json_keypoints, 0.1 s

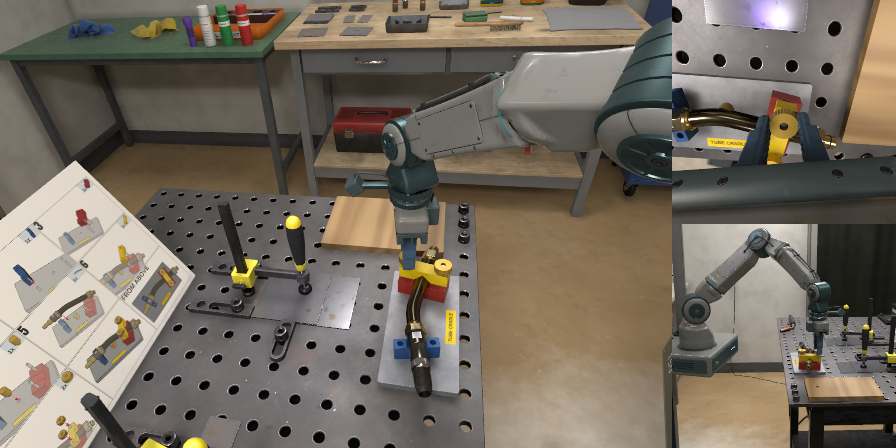R 582 -59 90, 1 0 -100, 42 -91 0, 28. Base. Camera 391 491 626, 40 -67 -62, -89 -46 -8
{"arm": {"points": [580.7, -59.2, 210.4, 571.9, -37.0, 90.4, 591.8, -80.4, 90.4]}, "base": [0.0, 0.0, 0.000]}

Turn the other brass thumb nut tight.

{"arm": {"points": [580.8, -58.9, 211.3, 582.3, -39.3, 91.4, 580.4, -77.1, 91.2]}}
